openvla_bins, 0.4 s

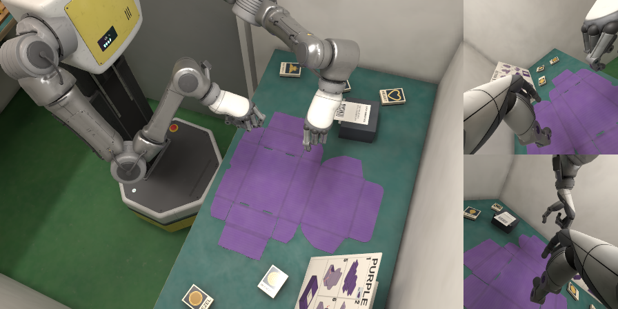R 44 -85 1144, 25 52 82, 91 15 -38, 28, tips 14 19 123, 17 80 123, 7 47 80, -11 43 71. L 222 -51 1081, 12 49 87, 40 -82 40, 39, tips 13 -13 131, 17 -90 134, 7 -47 80, -11 -44 71. Base. Camera 1188, -13 -47 -87

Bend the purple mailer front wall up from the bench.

126 131 127 128 128 128 69 128 128 128 128 128 128 128 128 128 128 128 128 126 131 127 129 128 128 104 128 134 128 128 124 126 128 128 129 128 128 130 128 60 136
